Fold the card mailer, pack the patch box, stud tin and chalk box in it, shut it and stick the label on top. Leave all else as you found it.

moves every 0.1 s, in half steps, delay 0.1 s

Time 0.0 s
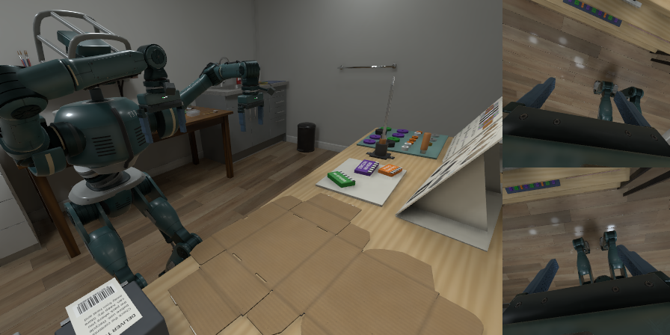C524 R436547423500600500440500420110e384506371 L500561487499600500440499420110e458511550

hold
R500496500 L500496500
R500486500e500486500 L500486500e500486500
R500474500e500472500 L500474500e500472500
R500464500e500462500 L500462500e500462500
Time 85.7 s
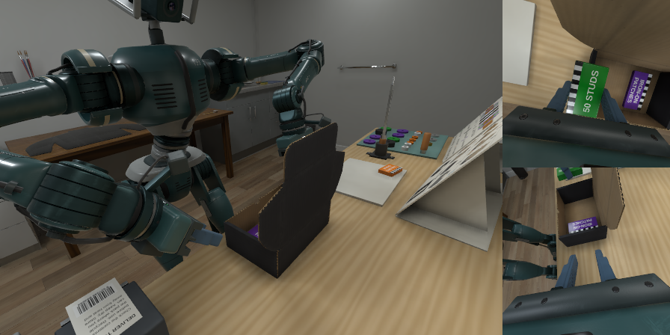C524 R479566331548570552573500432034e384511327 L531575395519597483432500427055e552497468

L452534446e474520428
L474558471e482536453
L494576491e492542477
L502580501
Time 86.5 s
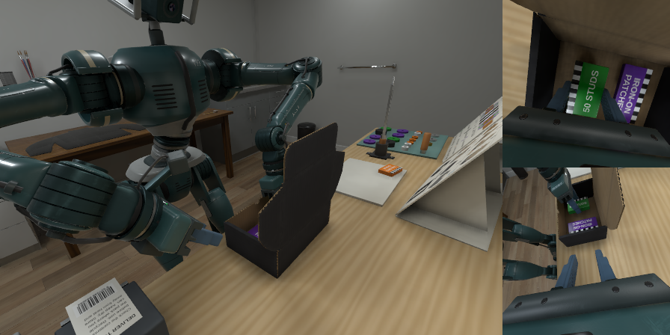C524 R479566331548570552573500432034e384511327 L520598383518597482431500427055e546511450

hold
hold
hold
L500498502500498500500
L500500500500498498512
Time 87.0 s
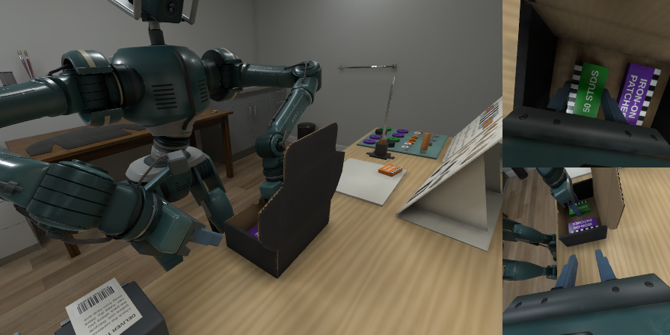C524 R479566331548570552573500432034e384511327 L520601383518597482431500427055e546513450

L500500500
L500500500
hold
L500492500
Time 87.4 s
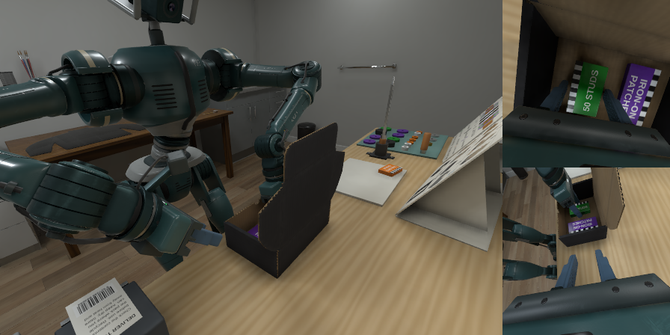C524 R479566331548570552573500432034e384511327 L520601383519596482432500427067e545513449

L500456500e503470503
Re500496498 L500418500e507446511
L500402502e506442515
L504406507502500501516e508446525
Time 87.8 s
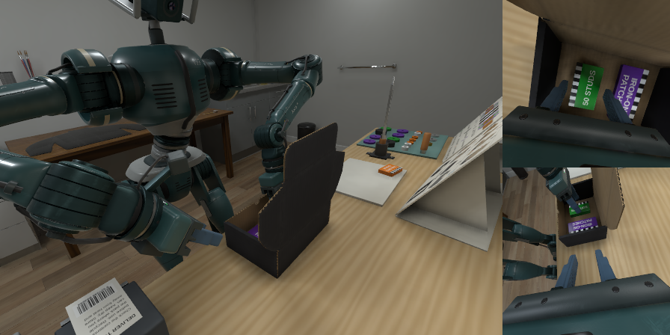C524 R479566331548570552573500432034e384511327 L520592383520596482432500427067e546507451

L525428527e515454544
L547454550
L567476570
L578490584
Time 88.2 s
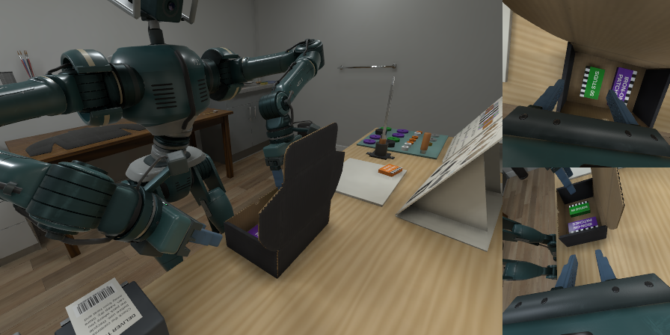C524 R479566331548570552573500432034e384510327 L526576389519597483432500427083e549497460

L583498587500496500500e519498611
L586500584500490500500e509498605
L592502574500478500500e503506590
L600506564500466500500e500512566
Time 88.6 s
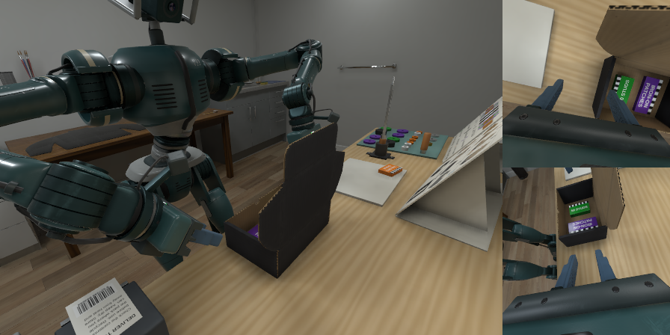C524 R479566331548570552573500432034e384511327 L543575406520597483434500424083e554497484

L607510558502454500500e498508552
L608510554502448500500e498510533
L610508553500446500500e498510525
L610510555500446500500e498510519
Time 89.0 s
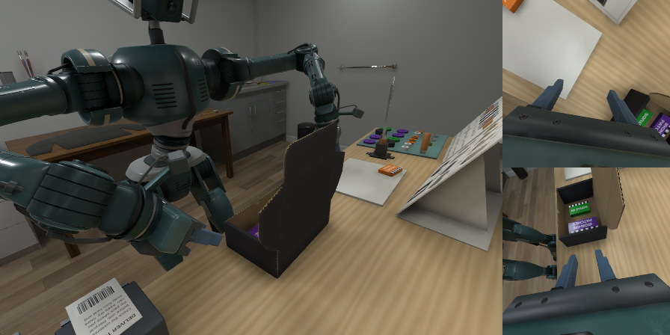C524 R479566331548570552573500432034e384510327 L566576419524597490461500408083e554499496

L608510554500448500500e500510508
L608510554500448498500e500508502
L607508552500448498500
L607510552500448498500
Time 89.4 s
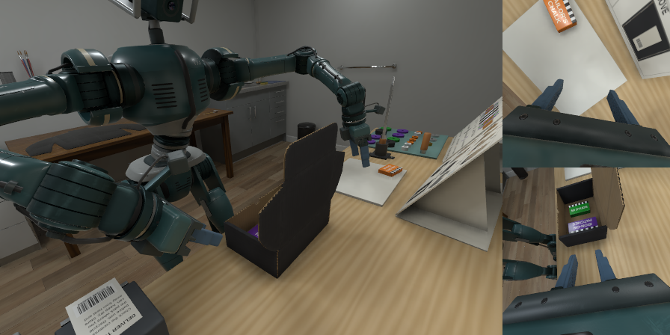C524 R479566331548570552573500432034e384510327 L590578431525597500500500400083e553501499

L605510552500448500500
L603510551500448500500
L596516549501454498500
L583528544501462498500
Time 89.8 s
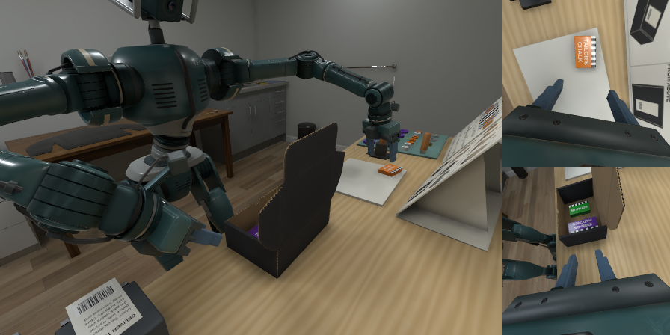C524 R479566331548570552573500432034e384510327 L610580440524597508534500406083e554505492

L558548533500476498500
L532562523
L513544511
L504516501
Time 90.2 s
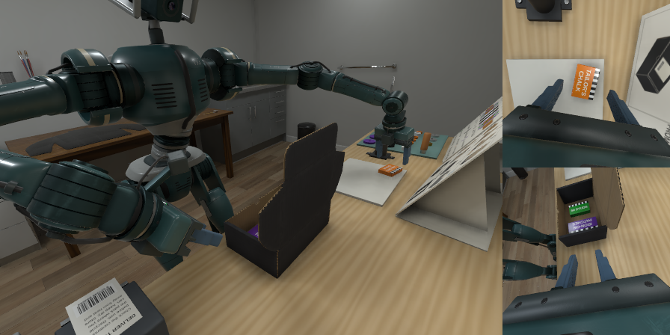C524 R479566331548570552573500432034e384510327 L625589449521597514556500417083e554515482

hold
hold
L501518498500498500500
L501534498500494500500
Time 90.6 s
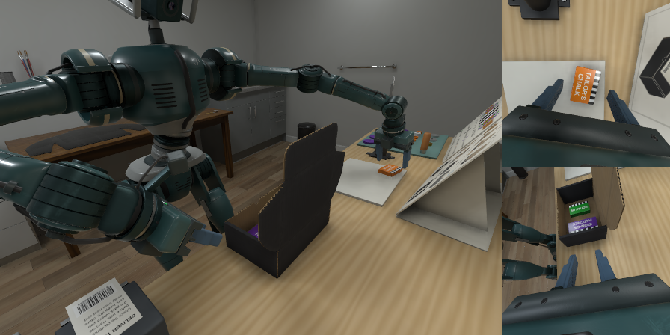C524 R479566331548570552573500432034e384510327 L626592450522597514555500416083e554516481

L500538498
L500532498
L500520500
hold
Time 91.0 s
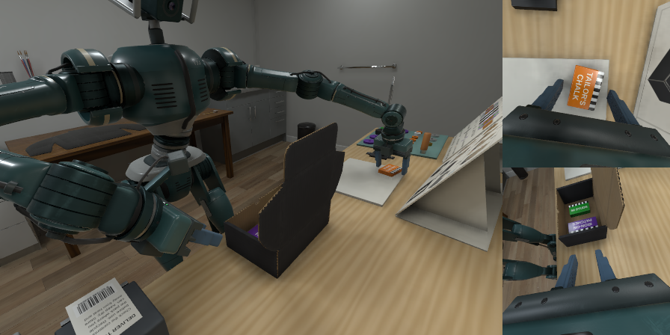C524 R479566331548570552573500432034e384510327 L626600450521597515557500418083e553521477

hold
L500498500500500500460
L500500500500500500460
L500500500500500500460
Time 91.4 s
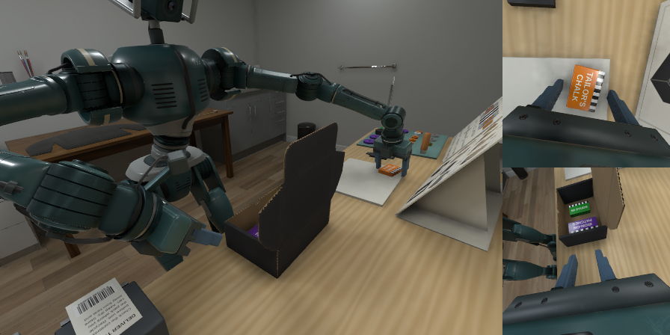C524 R479566331548570552573500432034e384510327 L626600449521597515557500418079e553522476

hold
hold
hold
hold
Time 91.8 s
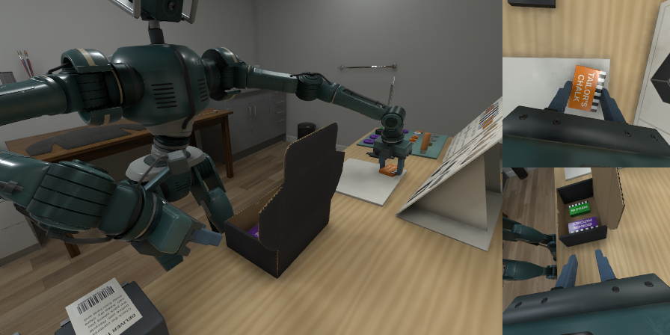C524 R479566331548570552573500432034e384510327 L626600450521597515557500418052e553522476

hold
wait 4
L498460499e508462517
L493424496500504500500
L472420488500514500500
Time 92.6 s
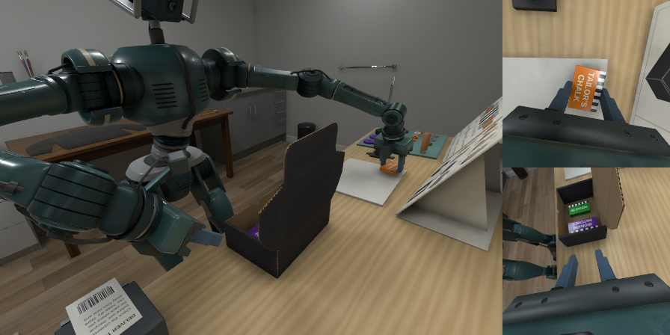C524 R479566331548570552573500432034e384510327 L626595449522596515557500418051e554519477

L447444476500524502500
L423464461500536502500
L404478451500546500500
L394486446500552500500e494472545
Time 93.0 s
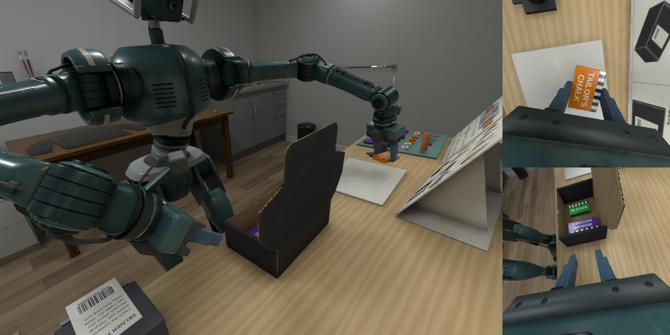C524 R479566331548570552573500432034e384510327 L613584443524597510538500407051e555507491

L391488442500554502500e495474528
L389488443500554502500
L389486443500554502500
L387486441500554502500
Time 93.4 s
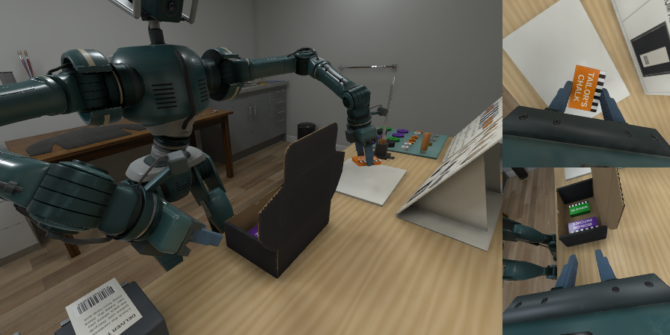C524 R479566331548570552573500432034e384510327 L590581431526596500499500400051e553502499

L389486441500554500500
L387486441500554500500e502486475
L387486443500554502500e502482467
L389486443500552502500e502486458
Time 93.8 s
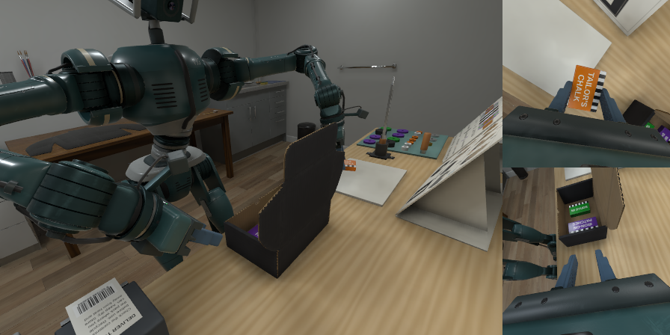C524 R479566331548570552573500432034e384510327 L565577419524596489460500408051e554500497

L391488440500548500500e502488450
L399490432500534500500e501490428
L408496426500522500500e497492410
L415500420e489494398
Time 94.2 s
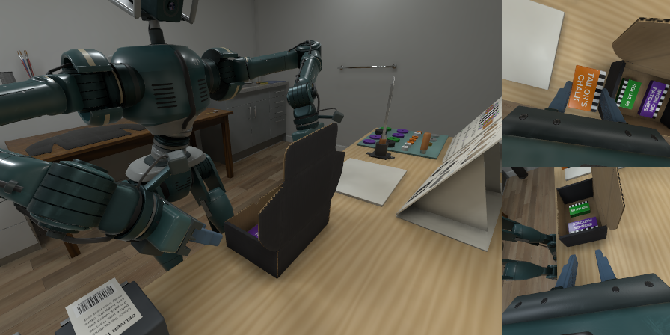C524 R479566331548570552573500432034e384510327 L542575406520596483434500425051e554497485

L420500417e483500395
L422500416e474504395
L424502416e467506399
L421502414e459508401
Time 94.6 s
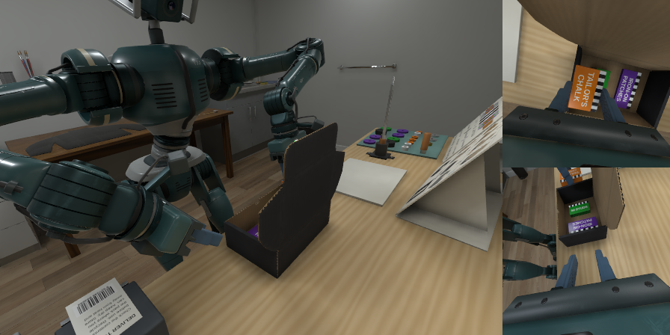C524 R479566331548570552573500432034e384510327 L525575388519597483432501426051e550496462

L424500416e452510405
L427504419e448514412
L433514428e449516426
L458540453498502500500e463526449
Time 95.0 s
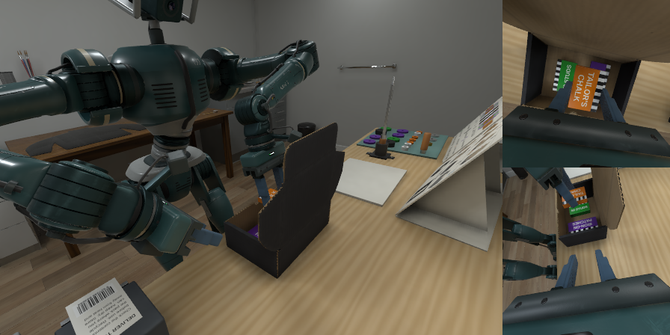C524 R479566331548570552573500432034e384510327 L509576370519597483432501426051e540499441

L483566480
L499576496
L502570500
L500556500
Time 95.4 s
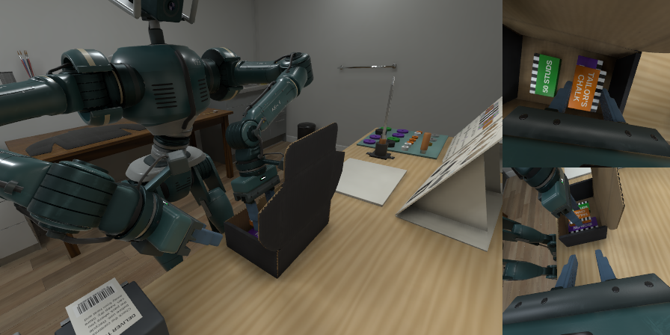C524 R479566331548570552573500432034e384510327 L505588366519597483432500427051e534507433

L500542502
L500524502
hold
L500502500
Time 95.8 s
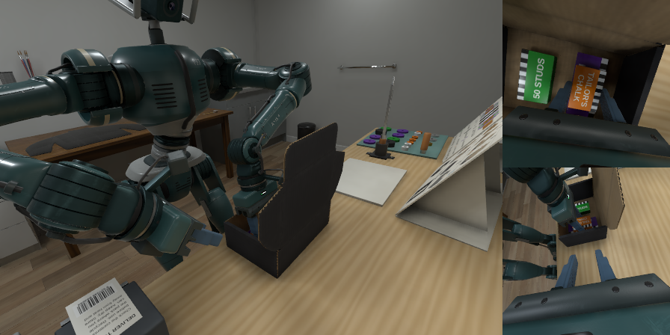C524 R479566331548570552573500432034e384510327 L505597366519597482432500427051e533513432

hold
hold
L500498500
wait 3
L502498501
hold
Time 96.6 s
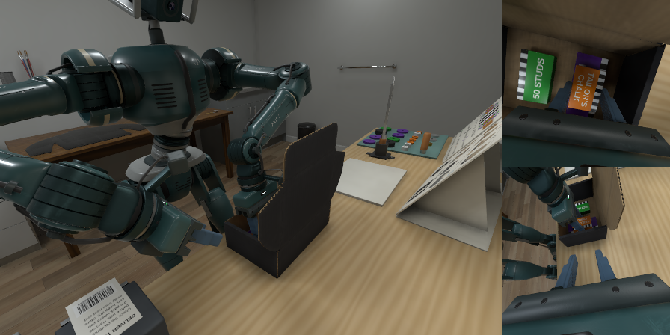C524 R479566331548570552573500432034e384510327 L505597366519597482432500427051e533513432

hold
hold
L498500500500500500512
hold
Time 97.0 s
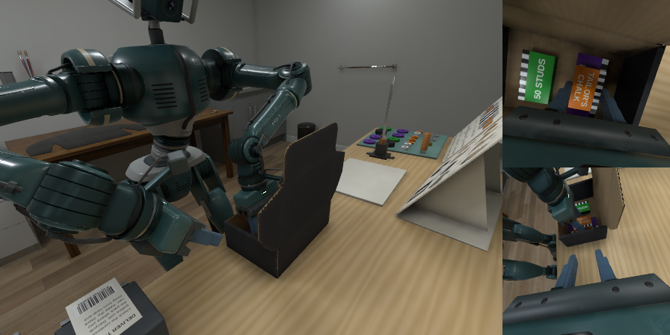C524 R479566331548570552573500432034e384510327 L505597366519597482432500427051e533513433

hold
hold
L500480500e500480498
L500436500
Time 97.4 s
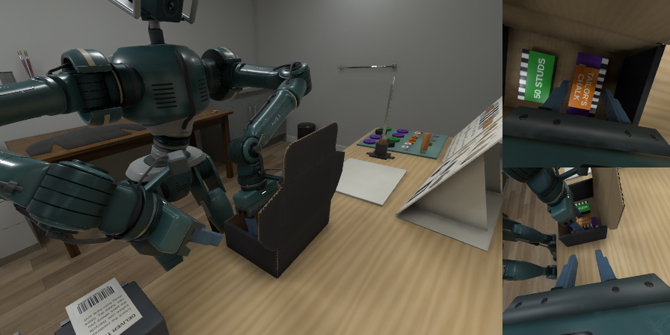C524 R479566331548570552573500432034e384510327 L505597366519597482432500427063e533513433

L502406501500502500472
L508404508498508500500
L526422521492522500500
L549452541485542499500e559464591
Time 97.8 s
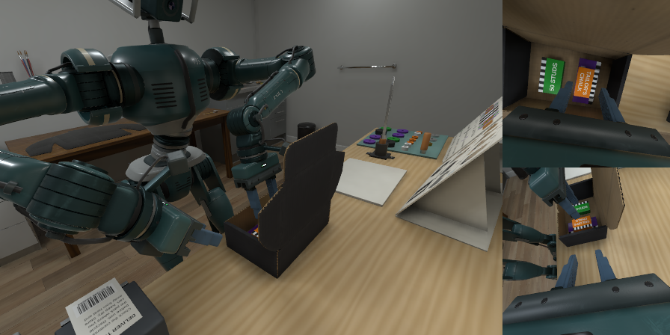C524 R479566331548570552573500432034e384510327 L506578367518596480428499430045e536502436

L566476558479556499500e569480623
L572486567477564499500
L568486568477566499500
L565488564479562499500
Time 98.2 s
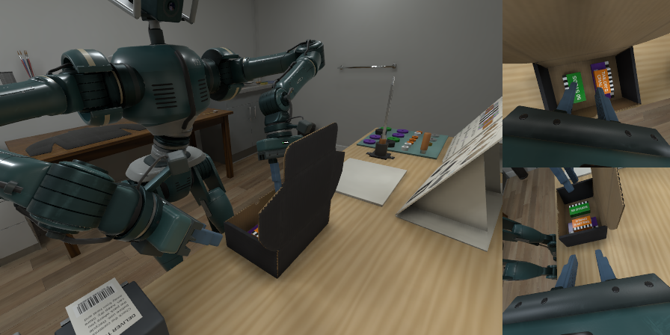C524 R479566331548570552573500432034e384510327 L520572380505591459406491467035e550498461

L560490561481558498500
L555490557481554498500
L550490554482550500500
L550490554484550500500
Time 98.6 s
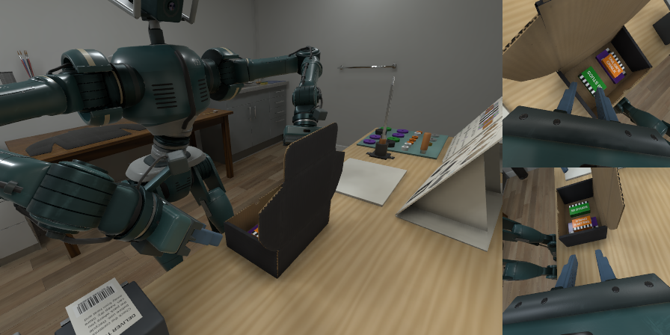C524 R479566331548570552573500432034e384510327 L533570392486584447401489509035e554502490

L553490555483552498500e490548577
L551490558481552498500e485554563
L557490564479558499500e485546549
L563486571477564499500e489532530
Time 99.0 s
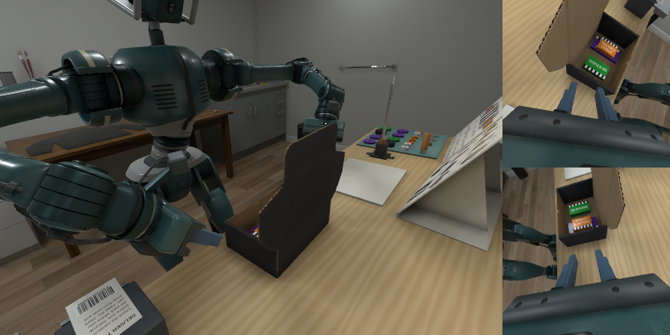C524 R479566331548570552573500432034e384511327 L544567405466576445411493545035e552511507

L546488553481548498500
L517494520
L500500502
hold
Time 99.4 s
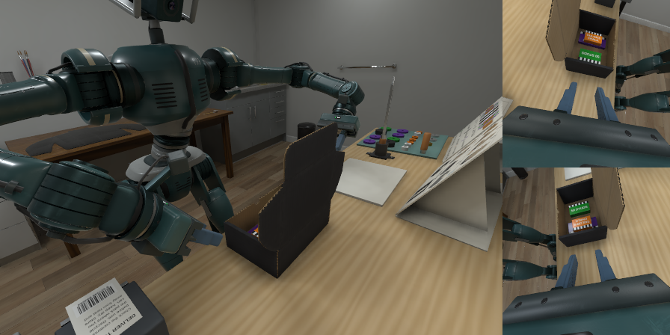C524 R479566331548570552573500432034e384510327 L552565413452571448426500568035e550515511

hold
L500500500500502500500
R511496495 L508496490501502498519
R542484479 L531484459508500490500
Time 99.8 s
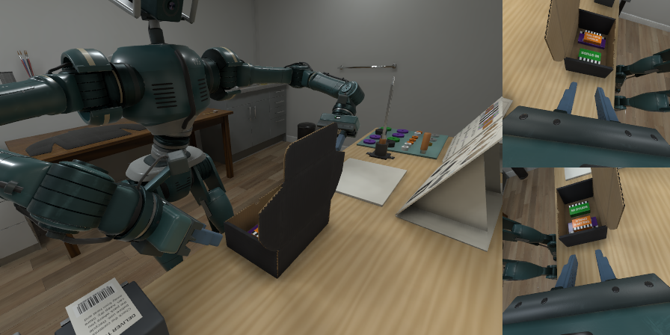C524 R479566331548570552573500432034e384510327 L552565413452571448427500568035e550515511

R572474468500500502500 L553472431512498483500
R586474471 L563466421514498480500
R581478486 L561464421513498478500e516468395
R566492517e558494502 L551462422513498476500e506462398
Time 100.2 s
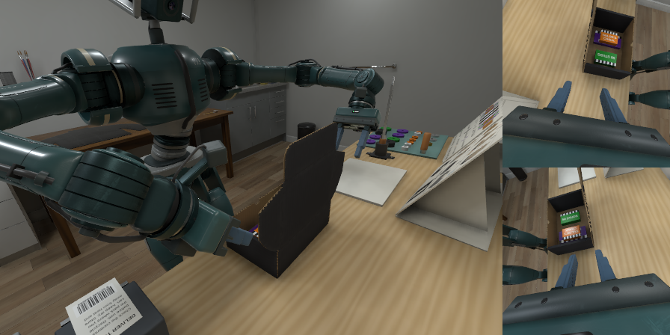C524 R494561325547571553573501432034e398510325 L563560399461580454427503568054e554513496

R556504542 L533458426515498476500e498458406
R550508554 L500452432517498475500
R549510556 L468446436516496473500
R551508556e541498507 L450444438516496471500
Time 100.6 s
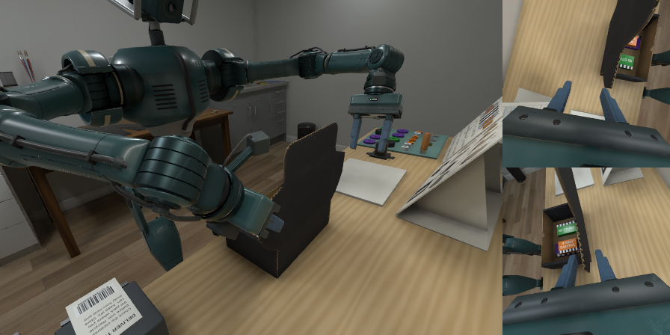C524 R507561334548571552573501432034e409510326 L567550384477590464427508568054e554504476

R545508549500500500466 L444446438516496473500
R526506529 L439454435515496476500
L436468433515496476500
L433472430513496476500
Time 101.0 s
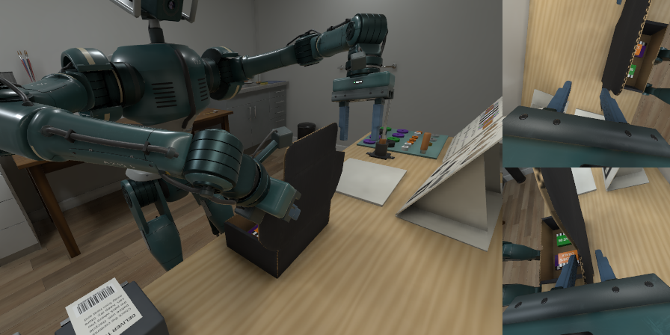C524 R514563342547571552573501432034e416510327 L554540370496597474427515567054e549493461

L429476429513496478500e438464408
L419478423512496481500
L415484422508496484500
L459498457
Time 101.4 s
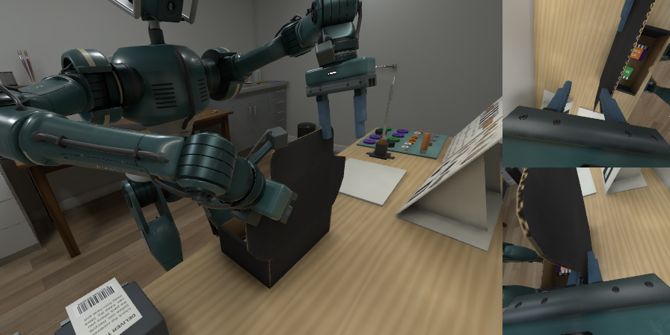C524 R514562342549569554573501432005e414511327 L539534355512598484429519568054e537485442

hold
L505500503500498500500
L502500500
hold
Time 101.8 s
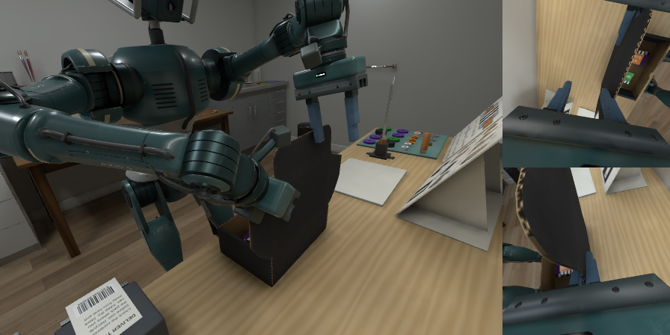C524 R514562342549569553573500432003e415511327 L537534352516598486428521566054e531485435

hold
hold
hold
L502502501
hold
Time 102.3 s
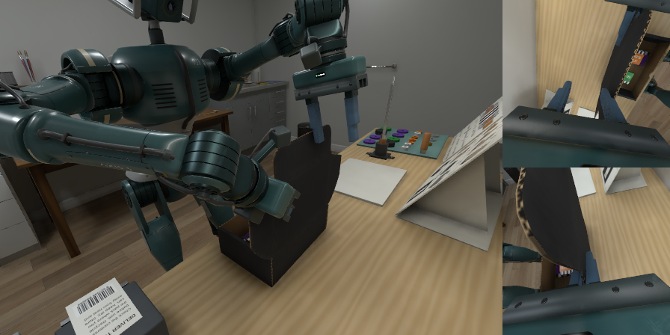C524 R514562342549569553573501432003e415511327 L537534352516598486428521567054e531485435

hold
hold
L480500519500500502500
L460502537503500505500
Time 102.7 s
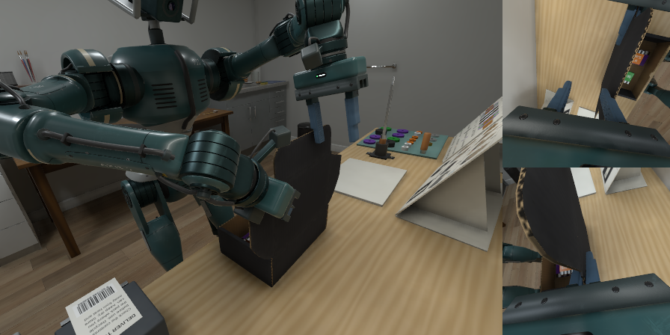C524 R514562342549569553573501432003e415511327 L537534352515598486428521567054e531485435

L453514544509500510500e516492523
R499506494498504507500 L450530541514502515500
L457552535517502519500
L470572528519502518489
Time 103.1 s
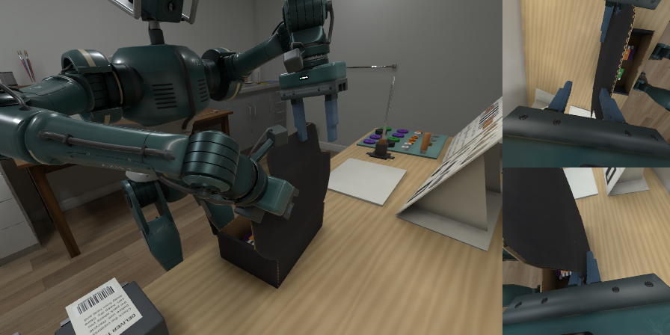C524 R514562343550568553575497434005e415511327 L529536360510599490427514567052e534483440

R500502490 L489584515515500513500
L502580501508500506466
L505570497e504532491
L505556495e500522492
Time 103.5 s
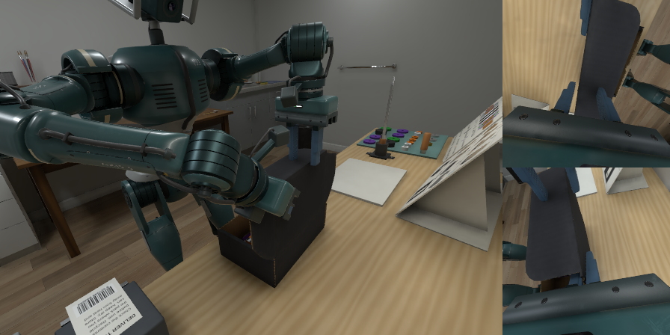C524 R514562342549570553574499433003e415511327 L525550364500600500427500568036e536492438

L501540498502500500500
hold
L500530500
L500530500
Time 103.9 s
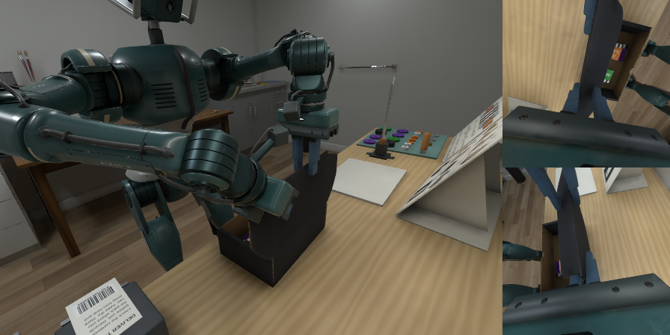C524 R514562342549570552574499433003e415511327 L526553363500600499426501567023e536493438

hold
L500530500502502501527
hold
L501524498500502500500
hold
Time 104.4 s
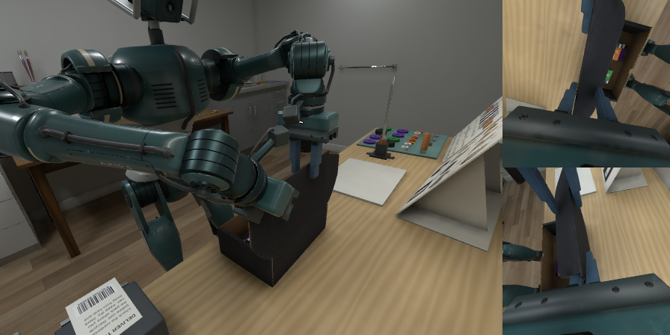C524 R514562342549570552573500432003e415511327 L525555363500600501427499568039e536494437

hold
hold
L504502499500500498505
L512476505
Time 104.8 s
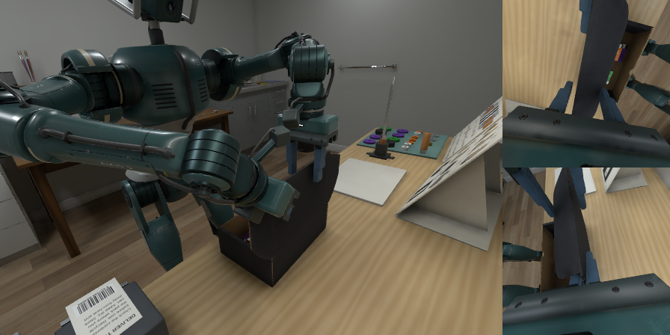C524 R514562342549570552573500432003e415511327 L525556363500600501427499568050e536494437

R500504500499500502513 L519448512498500500500
R500504500499500502500 L527436516496500501500
R500500502500500500500 L535440518494500501500
R508492508507500494500 L557464523487500507500e530488548
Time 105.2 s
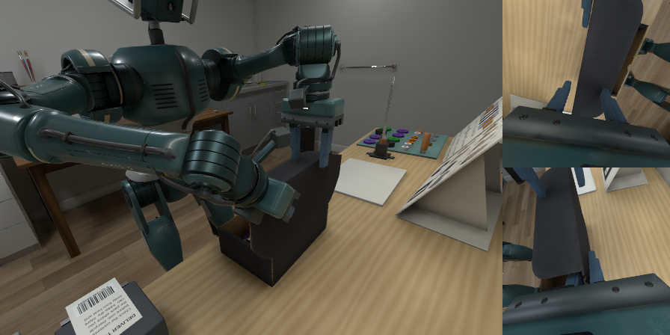C524 R514563342548570552573500432016e416511327 L529547365499600499427500568055e537491441

R516484517513500486500 L579490528481500513500e543506568
R519482520515500484500 L592504531477502516500e545520575
R517484520515500486484 L592506531475502516500
R512490514510500491500 L592506529473500515500
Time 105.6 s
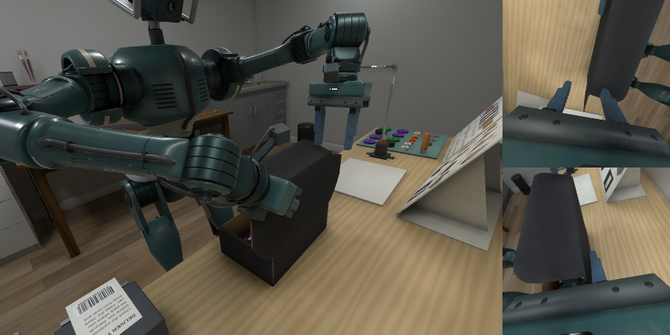C524 R516560344553563557573500432016e415513327 L544543371491599487427503568055e545491453

L585506529475500514500
R503500503501500498500 L556504517486500510500
L520500505495500503500
hold
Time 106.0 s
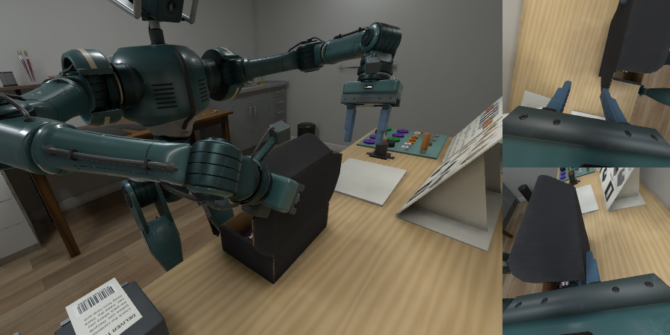C524 R518559346555558560573500432003e415515327 L561544376481594471427507568055e551498465

R500500498
hold
hold
hold
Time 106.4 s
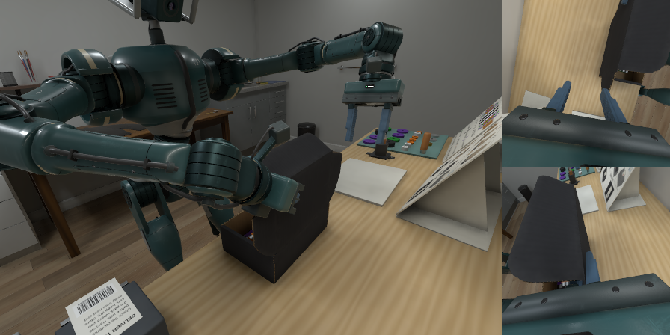C524 R518559346556558560573500432003e415515327 L561544376482594470427507568055e551498465

hold
L498500499
hold
L498500499
hold
